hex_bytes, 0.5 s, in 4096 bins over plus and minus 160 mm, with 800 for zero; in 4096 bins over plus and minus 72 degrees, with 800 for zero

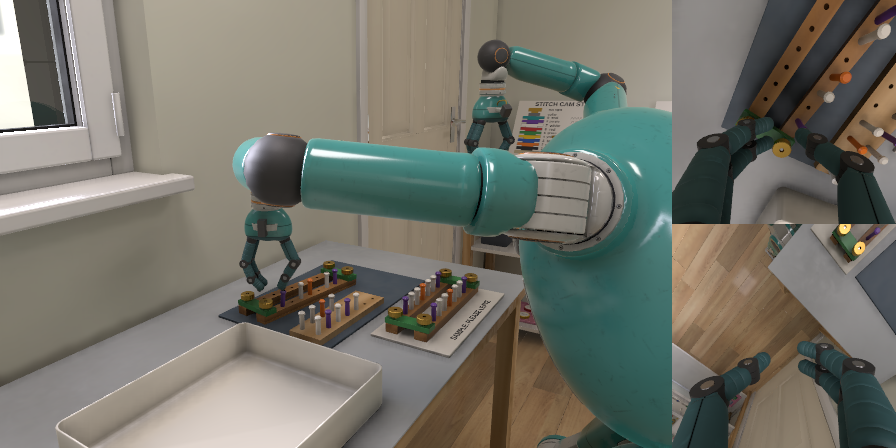R 363 193 1260, 1 100 0, -97 1 -23, 29, tips 0 -24 145, 12 23 147, -12 23 147. L -133 374 948, 0 100 0, 98 0 -19, 23, tips 0 21 146, 12 -19 147, -12 -19 146. Base. Camera 445, -1 27 96, 100 2 0

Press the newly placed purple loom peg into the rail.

800800800800800800C3F80080080080080080080080080080B8BE71D7FA80482BEE480073A7C680085C7E680085A7E6800800800
